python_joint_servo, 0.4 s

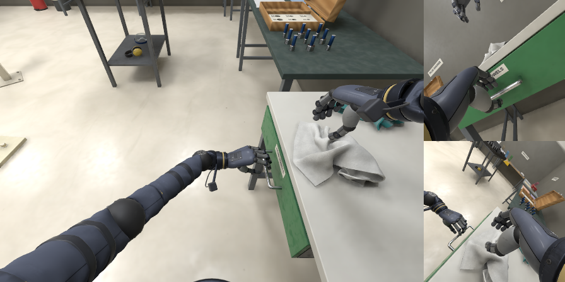R joints 66 79 -51 133 68 -67 40, 471 -269 982, 17 5 -98, 95 26 17, 42, tips 15 18 124, 21 75 125, 4 75 125, -12 76 121, -27 78 109. L joints 41 -2 -54 42 -48 52 71, 533 -182 705, 4 -77 -64, -3 64 -77, 31, tips 15 -24 125, 21 -70 125, 4 -70 125, -12 -71 121, -27 -73 109. Torso joints 597. Base. Head 0 48. Camera 129 0 1306, 67 0 -74, 0 -100 0
right.servo_j([1.152, 1.380, -0.889, 2.313, 1.192, -1.169, 0.699])
right.gripper.move(0.042)
right.move_thumb(0.015, 0.018, 0.124)
right.move_index(0.021, 0.075, 0.125)
right.move_middle(0.004, 0.075, 0.125)
right.move_ring(-0.012, 0.076, 0.121)
right.move_little(-0.027, 0.078, 0.109)
left.servo_j([0.716, -0.034, -0.941, 0.729, -0.831, 0.908, 1.235])
left.gripper.move(0.031)
left.move_thumb(0.015, -0.024, 0.125)
left.move_index(0.021, -0.070, 0.125)
left.move_middle(0.004, -0.070, 0.125)
left.move_ring(-0.012, -0.071, 0.121)
left.move_little(-0.027, -0.073, 0.109)
torso.move(0.597)
base.move(0.000, 0.000, 0.000)
head.move(0.000, 0.839)

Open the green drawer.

right.servo_j([1.155, 1.379, -0.888, 2.312, 1.194, -1.172, 0.698])
right.move_thumb(0.015, 0.018, 0.125)
right.move_index(0.021, 0.076, 0.126)
left.servo_j([0.746, -0.051, -1.004, 0.672, -0.745, 0.912, 1.187])
left.move_middle(0.004, -0.071, 0.125)
torso.move(0.596)
